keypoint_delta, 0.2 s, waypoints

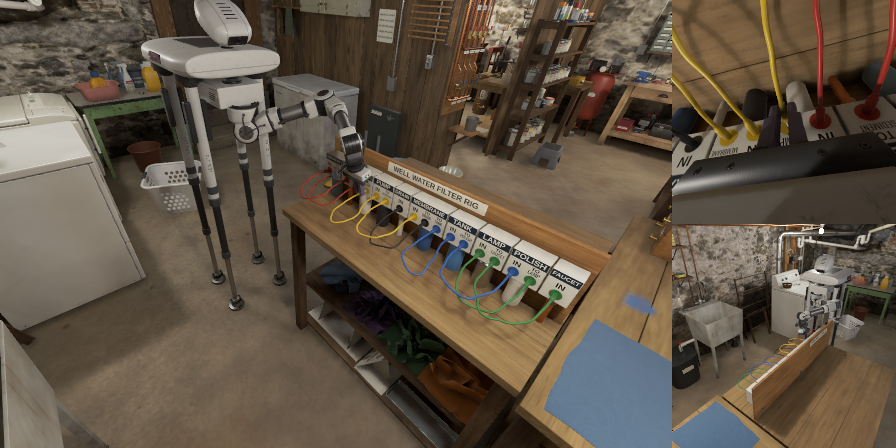R 120 622 1076, 23 95 20, -66 0 75, 11. Base. Camera 1625, 2 59 81, 100 -4 0

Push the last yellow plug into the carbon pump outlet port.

R505500506495500508509500492 B500500500
